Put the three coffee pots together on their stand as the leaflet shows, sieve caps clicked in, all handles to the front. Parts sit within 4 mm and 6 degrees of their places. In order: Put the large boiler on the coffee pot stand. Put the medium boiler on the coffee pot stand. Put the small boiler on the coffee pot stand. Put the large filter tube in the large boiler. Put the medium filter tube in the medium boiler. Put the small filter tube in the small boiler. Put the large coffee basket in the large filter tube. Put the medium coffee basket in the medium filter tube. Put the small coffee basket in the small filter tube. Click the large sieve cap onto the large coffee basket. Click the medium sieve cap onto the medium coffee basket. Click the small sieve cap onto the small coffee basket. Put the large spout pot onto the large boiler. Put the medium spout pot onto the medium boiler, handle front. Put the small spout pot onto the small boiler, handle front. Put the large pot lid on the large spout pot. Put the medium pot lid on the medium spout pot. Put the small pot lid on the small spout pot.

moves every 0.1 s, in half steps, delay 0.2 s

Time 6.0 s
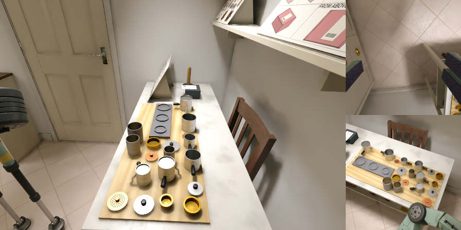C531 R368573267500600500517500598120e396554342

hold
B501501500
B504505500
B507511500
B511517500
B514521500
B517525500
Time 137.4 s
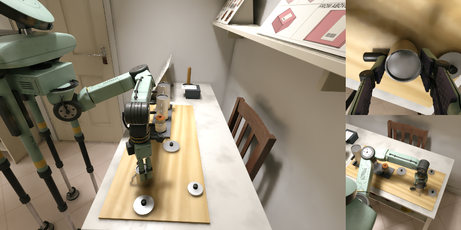C531 R474626364500600500543500410054e463568454

R512438583500466502500e456470566
R513450589502464500500e462496567
R513458591502464500500e467512565
R513462591502462502500
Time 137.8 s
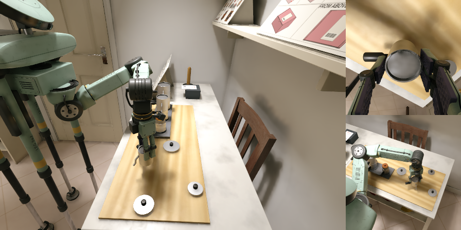C531 R476612377500600499559499419054e455561465

R513464589502462502500
R513466591502462500500e448488554
R513470589502464500500e447488552
R513472589502464500500e447490548
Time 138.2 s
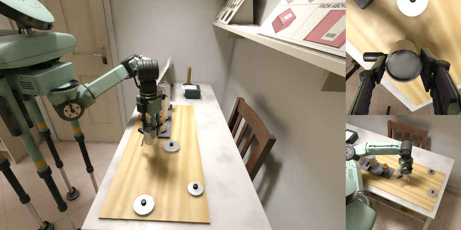C531 R479603397500600499579500439054e447562479

R515476590500464500500e448492544
R515478592500462500500e449494540
R513482589502462500500e449496536
R512490585502464500500e454498531
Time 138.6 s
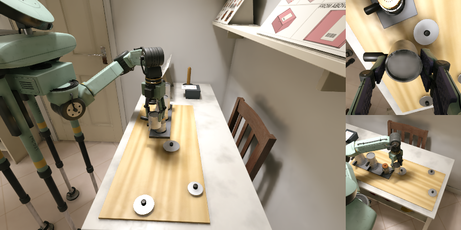C531 R482597416500600499593500463054e435560490

R512508583502466500500e456506531
R511524577500470500500e462514530
R507536546500482500500e476518522
R501536516
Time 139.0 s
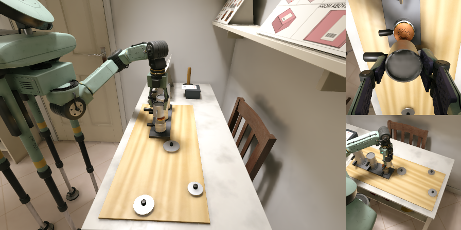C531 R485595435500600500599500489054e425560498

R502524502502498500500
hold
hold
hold
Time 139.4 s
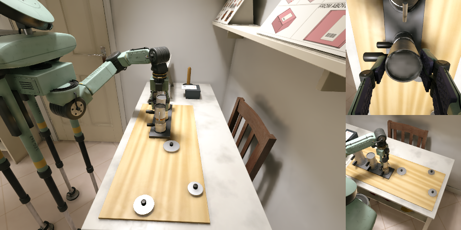C531 R486602441500600500600500498054e422564501

R500504500
R500508500
R500510500
R500508500
R500504500
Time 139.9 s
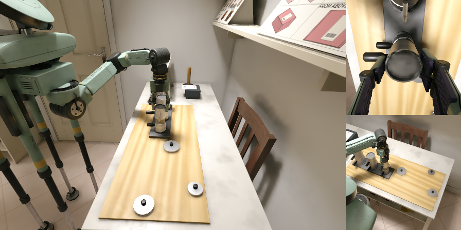C531 R486603441500600500600500498054e422564501

hold
hold
R500502500
R500506500
hold
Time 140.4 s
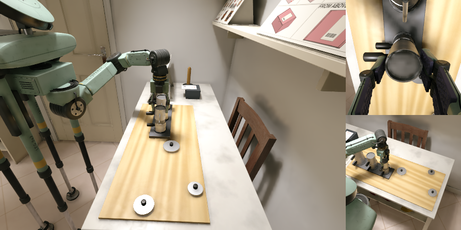C531 R486604441500600500600500498054e422565501

hold
hold
R500512500
R500522502
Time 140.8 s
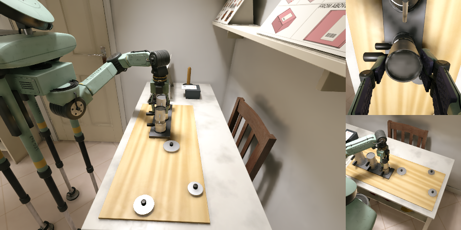C531 R486605441500600500600500498054e422565502

R500522502
R500516500500500500514
hold
hold
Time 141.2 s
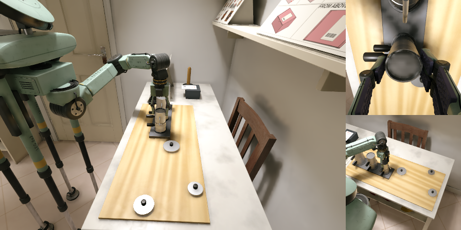C531 R486610442500600500600500498055e422568502

hold
hold
hold
hold
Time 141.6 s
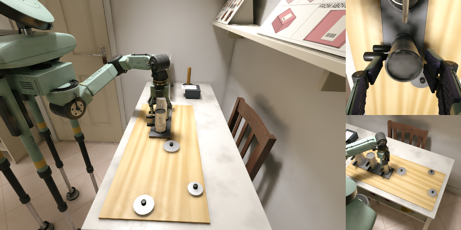C531 R486610442500600500600500498068e422568502

hold
R502474498e497480493
R506448491500500500476e505468485
R516442466e525464470
R530460442e548472457
R539490425e559482451
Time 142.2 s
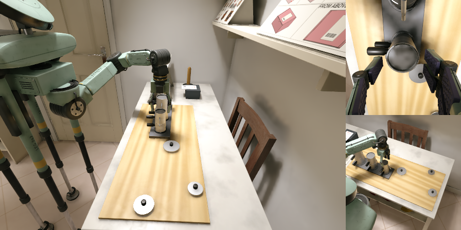C531 R487603440500600500600500498065e422564501

R540518420e561496453
R539540423e560508455
R536554429e553516460
R530568444e543524471
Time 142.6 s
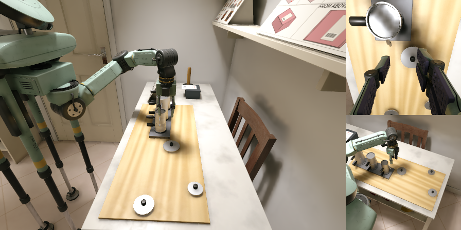C531 R496603422499600500600501498044e438561488

R521576457e533532483
R513576474498500498500e523534494
R506564487e512530502
R503536496
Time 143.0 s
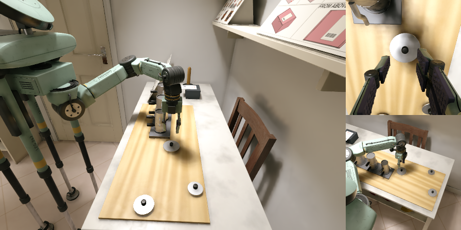C531 R500617413499600500600501498044e444565483

hold
hold
hold
R500526502500500500487
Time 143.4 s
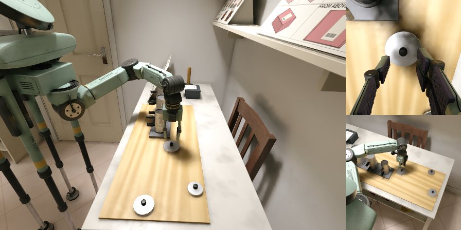C531 R501623412500600500600500498044e446569484

R500552502
R500558500e503520507
R500546500500500500484e503518505
R500526500e502510502
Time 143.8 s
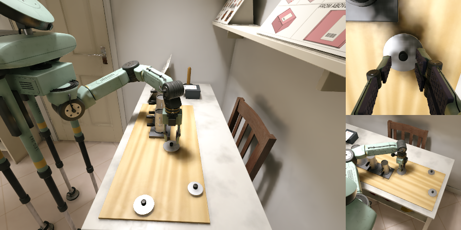C531 R501632412500600500600500498032e447573485

R500514500e500506502
hold
hold
R500498500500500500484
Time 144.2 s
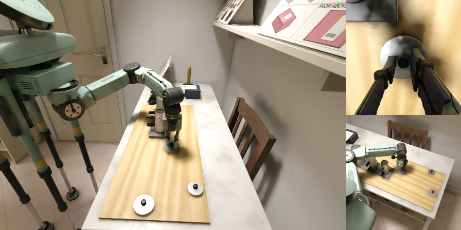C531 R501636412500600500600500498024e447574485

R500500500
hold
hold
hold
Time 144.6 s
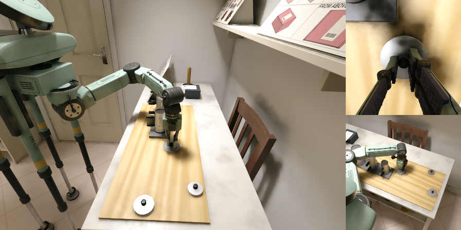C531 R501635412500600500600500498016e447574485

hold
hold
hold
R500472500
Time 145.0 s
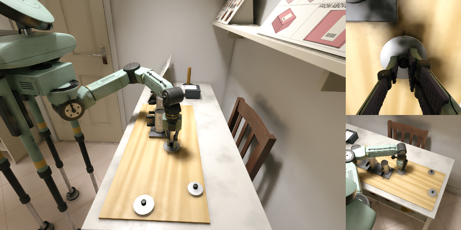C531 R501635412500600500600500498015e447574485

R500440500
R499412504e491462494
R499400508e487452492
R497394518e480450497
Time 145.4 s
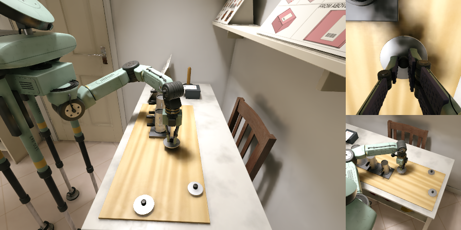C531 R501627412500600500600500498015e447572484

R495398532e475458502
R493408552e467466513
R491420567e460472522
R488432581e455478529
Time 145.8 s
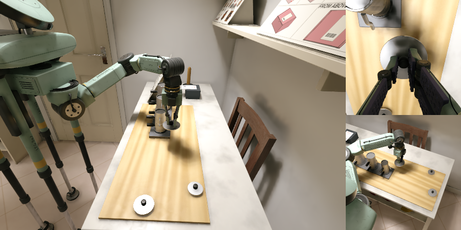C531 R500602419500600500600500498015e440561485

R487444589e454488533
R486456597e451494536
R485466603e451500536
R486474605e452504534
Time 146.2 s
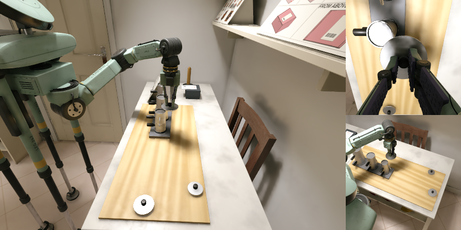C531 R497590435500600499600500498015e433558490

R486480607e452506532
R484484607e454508531
R484488607e457508527
R484488609e460508524
